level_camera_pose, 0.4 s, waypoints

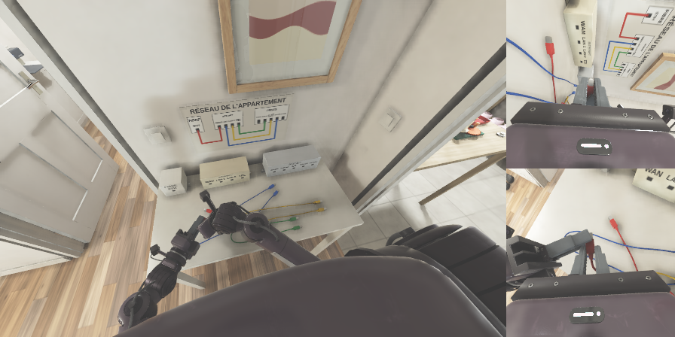R -167 612 237, -48 84 26, 63 12 76, 14. L -196 619 246, 34 14 93, 4 -99 14, 11. Base. Head -18 51. Camera 740, 0 78 63, 100 0 0
R458653309452584526563512576014 L451655312534514593504401514011 B500500500 E500500

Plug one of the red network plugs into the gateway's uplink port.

R458653309452583526563512577000 L451655312534514593504401514023
